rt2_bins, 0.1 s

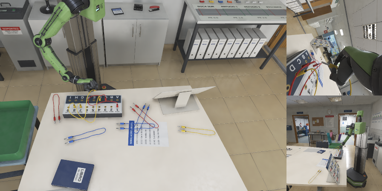R 311 -323 191, 76 -13 -63, 55 64 53, 1, tips 18 35 106, 19 57 107, 6 45 62, -10 43 56. Base. Camera 1049 -1003 1358, -28 57 -77, 84 53 8

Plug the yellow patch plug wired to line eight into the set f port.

0 119 123 122 102 124 132 255 128 126 130 128 130 130 128 128 128 128 128 128 128 128 128
